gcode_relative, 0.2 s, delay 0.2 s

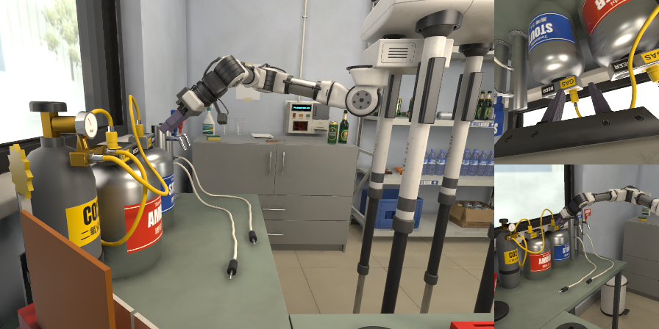R 805 301 314, 73 10 -67, -10 99 4, 44. Base. Camera 465 1021 390, 16 -96 -22, -99 -17 3

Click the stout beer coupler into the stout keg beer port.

G91 G1 X-36.6 Y16.2 Z-14.8 A5.3 B7.3 C-6.1 S44.3
